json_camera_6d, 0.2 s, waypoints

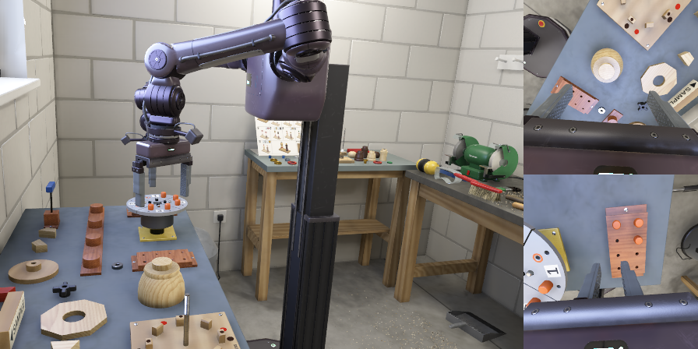R -375 25 1539, -7 97 25, -31 -25 92, 29. L -215 46 980, -7 97 24, -64 14 -76, 110. Base. Camera 552, 7 -97 -25
{"right": {"position": [-0.375, 0.025, 1.539], "rotation": [-0.949, 0.013, -0.315, -0.308, -0.254, 0.917], "gripper": 0.029}, "left": {"position": [-0.215, 0.046, 0.980], "rotation": [0.768, 0.204, -0.607, -0.637, 0.143, -0.758], "gripper": 0.110}, "base": [0.000, 0.000, 0.000]}

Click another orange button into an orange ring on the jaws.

{"right": {"position": [-0.411, 0.063, 1.598], "rotation": [-0.949, 0.010, -0.314, -0.306, -0.259, 0.916], "gripper": 0.029}, "left": {"position": [-0.215, 0.047, 0.979], "rotation": [0.768, 0.207, -0.606, -0.636, 0.143, -0.758], "gripper": 0.110}, "base": [0.000, 0.000, 0.000]}
